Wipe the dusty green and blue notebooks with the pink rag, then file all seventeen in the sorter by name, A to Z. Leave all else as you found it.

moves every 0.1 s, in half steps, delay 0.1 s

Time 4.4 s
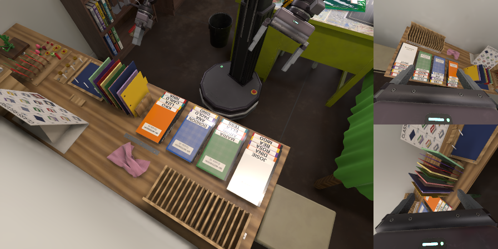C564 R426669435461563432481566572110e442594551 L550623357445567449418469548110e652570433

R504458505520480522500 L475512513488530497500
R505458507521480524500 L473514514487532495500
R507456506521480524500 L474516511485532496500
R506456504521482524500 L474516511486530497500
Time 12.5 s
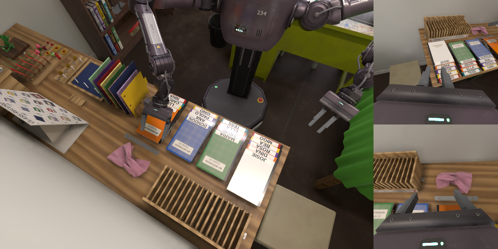C564 R443699328467569435411501546093e446625441 L602677322440562449435499576024e683617421

R416546471504512498500
R415546469504514498500
R418544472504514498500e522550454
R436534477504510498500e520550461
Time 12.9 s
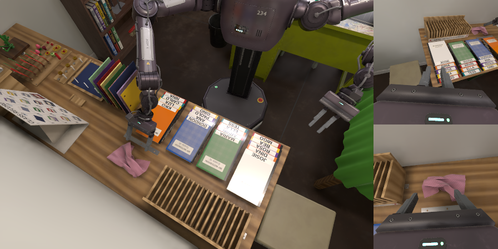C564 R424710321462572442416500554093e450634431 L602677322440562449435499576024e683616421

R455524487502506499500e518536466
R478510494499504498500e513518479
R494500501e507506491
hold
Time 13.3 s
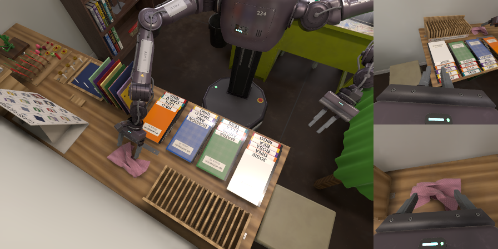C564 R416715318461573444418500558093e452638428 L602677322440562449435499576024e683617421

hold
hold
hold
L501498502
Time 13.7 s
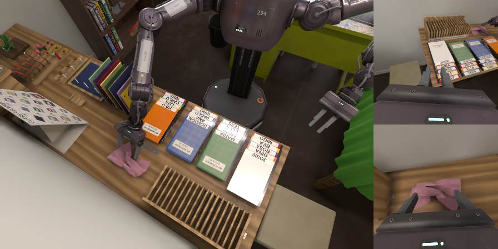C564 R416715318461573444418500558093e452638428 L602677322440562449435499576024e683616421

hold
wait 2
R493514494
R486530487
R485544485 L501500502
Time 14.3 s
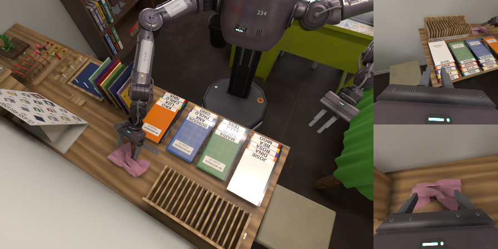C564 R414717317461573444418500558093e454641425 L602677322440562449435499576024e683616421

R486550488
R493550494
R497544497499500503460
R498532501498500501460
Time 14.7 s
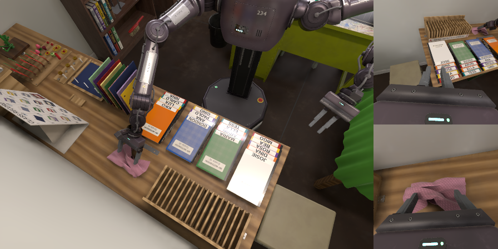C564 R412728314461573444418500558093e458649420 L602678322440562449435499576024e683616421

R499522503500500500460
R499510503
R502502504500500500460
R499498503500500500490
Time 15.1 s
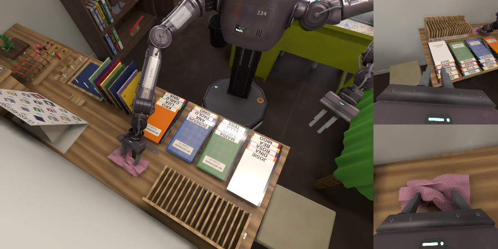C564 R412732314461573444418500558063e459652419 L602677322440562449435499576024e683616421

R499498503500500500490
R502498504500500500490
R500498504500500500490
R500498504500500500490
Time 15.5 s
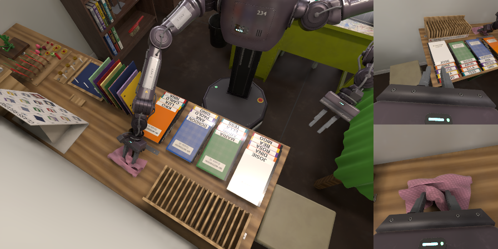C564 R412732314461573444418500558060e460652419 L602677322440562449435499576024e683616421

R500498504500500500490
R499496503498500501490
R499498503498500501490
R502498504500500500490
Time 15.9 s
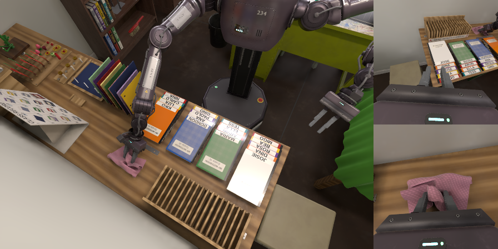C564 R412732314460573444418500558050e459652420 L602677322440562449435499576024e683616421

R502498504500500500490
R502498504500500500490
R500498504499500498490
R500498504499500498490
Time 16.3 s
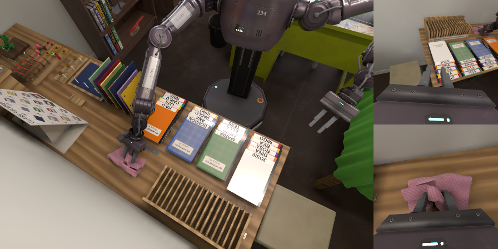C564 R412732314460573444418500558040e459652420 L602677322440562449435499576024e683616421

R499498503500500500490
R501498502500500500490
R502500504500500500490
R500498504500500500490
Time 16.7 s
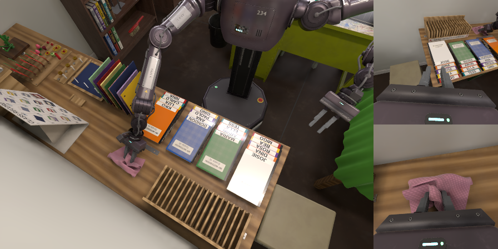C564 R412732314461573444418500558030e460652419 L602677322440562449435499576024e683616421

R500498504500500500490
hold
R502498504500500500490
R501498502500500500490
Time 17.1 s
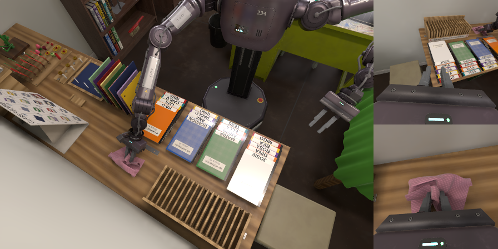C564 R412732314461573444418500558020e459652420 L602677322440562449435499576024e683616421

R499498503500500500494
R500498504500500500495
R500498504
hold
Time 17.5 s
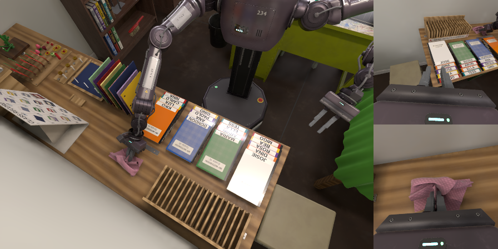C564 R412732314461573444418500558005e460652419 L602677322440562449435499576024e683616421

hold
R500498504498500501490
hold
hold
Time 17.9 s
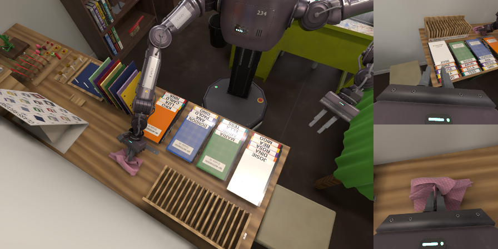C564 R412732314460573444418500558004e459651420 L602677322440562449435499576024e683616421

hold
R501480502
R501458502
R503436503
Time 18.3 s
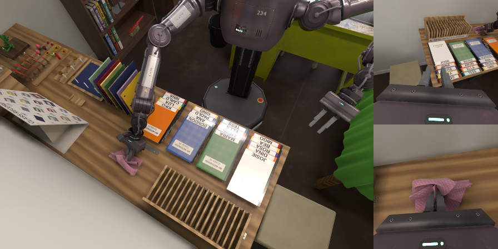C564 R412728314460573444418500558004e458649421 L602678322440562449435499576024e683616421

R510426504502498499500
R528434505502496499500
R549452507500492500500
R577472506500488500500e489470515
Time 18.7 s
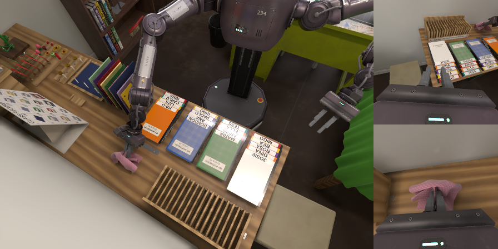C564 R416715314462573443417500556004e455641423 L602677322440562449435499576024e683616421

R595488508500486500500e495472513
R605498507500484500500
R609500506499482498500
R612502507499482498500
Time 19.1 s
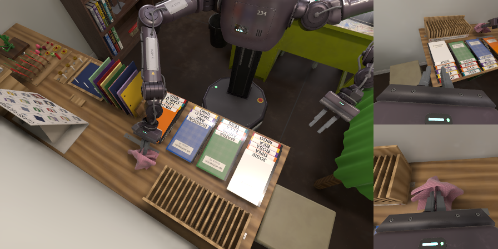C564 R438713315468573439411499546004e453635427 L602677322440562449435499576024e683616421

R610502508500482500500
R612502509500482500500
R608502508500482500500e515492485
R586500507500484500500
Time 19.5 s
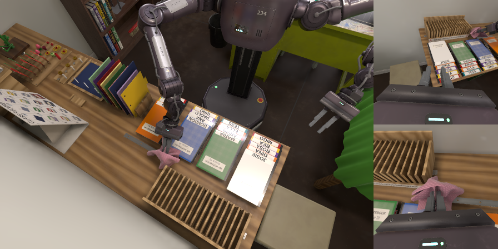C564 R465714316478573435405500532004e454633426 L602678322440562449435499576024e683616421

R559500505500490500500
R530500505
R508500503501498497500
hold
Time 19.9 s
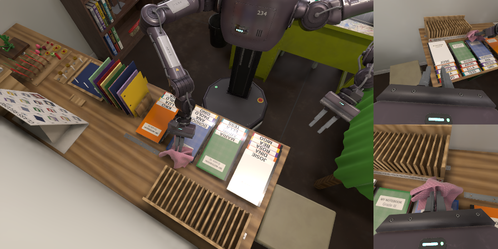C564 R474714317481573435404500528004e455632424 L602677322440562449435499576024e683616421

R499498503
hold
hold
hold
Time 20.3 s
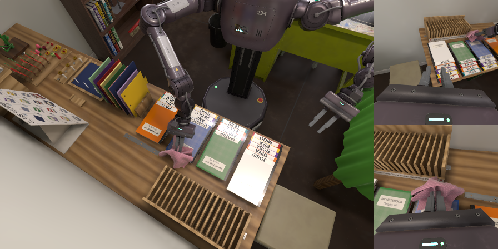C564 R474714317482573435404500527004e455632424 L602678322440562449435499576024e683616421

hold
hold
hold
hold
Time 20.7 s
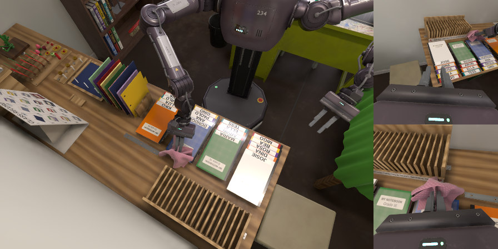C564 R474714317482573435404500527004e455632424 L602677322440562449435499576024e683616421

hold
hold
hold
hold
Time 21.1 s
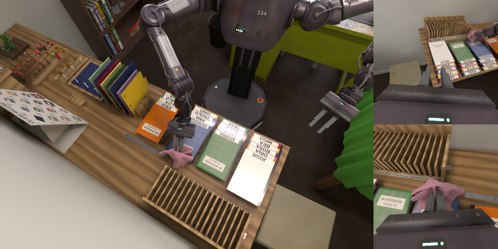C564 R474714317482573435404500527004e455632424 L602677322440562449435499576024e683616421

hold
R499508503
R499522503
R499540503498498501500
R499550503
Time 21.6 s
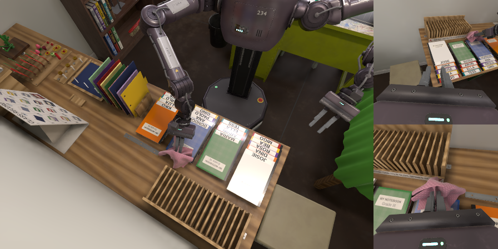C564 R473717317482573434404500527004e456635424 L602677322440562449435499576024e683616421

R499544503
R502528506500500500500
R511514521
R524504542
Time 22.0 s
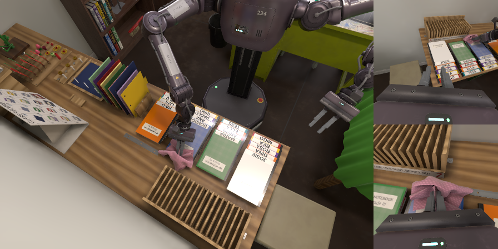C564 R474726317481573434404500527004e455639423 L602678322440562449435499576024e683616421

R536502569e483490520
R547502589e482484523
R552504597
R554504597
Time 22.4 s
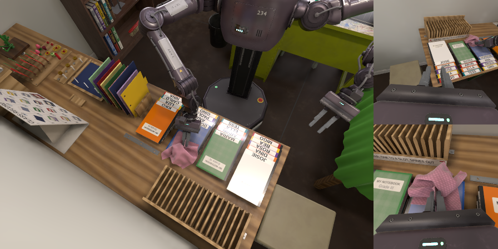C564 R483726332481572434404500527004e451636429 L602677322440562449435499576024e683616421

R554506597
R551506594
R540504579
R527504558e501498497
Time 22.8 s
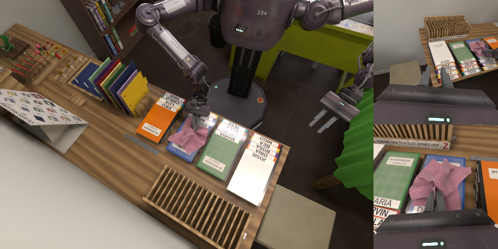C564 R494726351482572433404500527004e449637432 L602677322440562449435499576024e683616421

R505504537e497496503
R482504525
R460504528
R445504534
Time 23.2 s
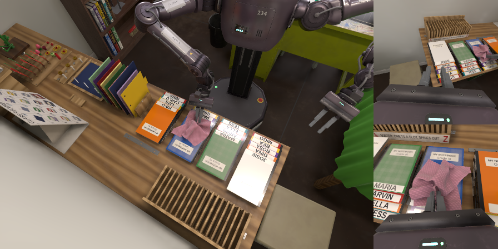C564 R494726358482573434404500527004e446636437 L603678322440562449435499576024e683617421

R452504529
R465504519e480508539
R471504493e488516523
R471504467e497514503
